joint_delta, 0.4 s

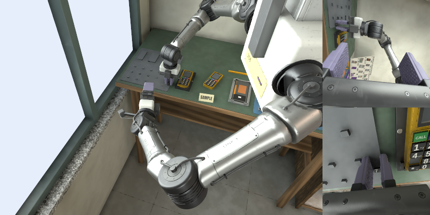R joints 24 66 -61 116 53 -72 -19, 342 -348 879, 0 0 -100, -93 36 0, 17. L joints 67 25 -105 93 20 31 132, 445 -81 1045, -12 -99 0, 0 0 100, 94. Torso joints 468. Base. Camera 433 661 1787, -3 -67 -74, -100 4 1

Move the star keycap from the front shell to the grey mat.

R504520508545510480520504 L500501500501500500500500 B500500500
